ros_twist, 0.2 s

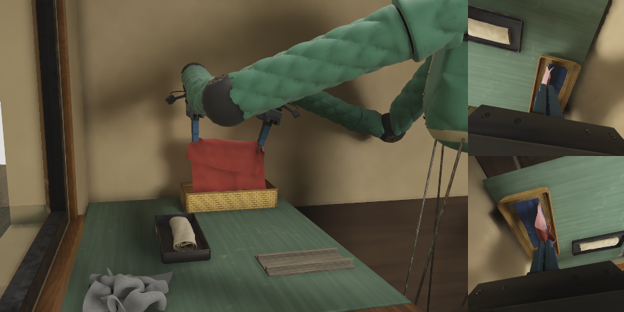R 706 -221 234, 26 21 -94, -62 78 0, 2. L 889 -79 252, -1 0 -100, 62 -79 -1, 3. Base. Camera 141 1219 467, 41 -89 -18, -91 -42 1

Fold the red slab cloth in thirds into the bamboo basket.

right_twist: {linear: {x: 0.002, y: -0.004, z: -0.058}, angular: {x: -0.05, y: 0.04, z: 0.00}}
right_gripper: {position: 0.003}
left_twist: {linear: {x: 0.001, y: -0.001, z: -0.058}, angular: {x: 0.02, y: -0.03, z: 0.00}}
left_gripper: {position: 0.004}
cmd_vel: {linear: {x: 0.000, y: 0.000}, angular: {z: 0.00}}
